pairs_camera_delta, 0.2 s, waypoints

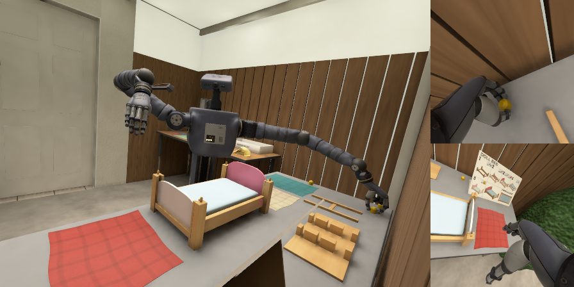R -267 -51 712, -13 98 16, 24 19 -95, 96, tips 15 -12 123, 21 106 124, 4 106 125, -13 107 122, -28 104 102. L 784 325 959, -13 98 16, -84 -20 50, 22, tips 15 -28 125, 23 -65 125, 6 -64 126, -10 -40 66, -21 -39 60. Base. Camera 390, 13 -98 -16

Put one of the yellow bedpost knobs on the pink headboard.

R: position x=+0 y=+0 z=+0 | L: grip=-5 thumb thumb_x=+0 thumb_y=+0 thumb_z=-1 index index_x=+0 index_y=+5 index_z=+0 middle middle_x=+0 middle_y=+1 middle_z=+0 ring ring_x=+0 ring_y=+0 ring_z=+0 little little_x=-1 little_y=+0 little_z=-1
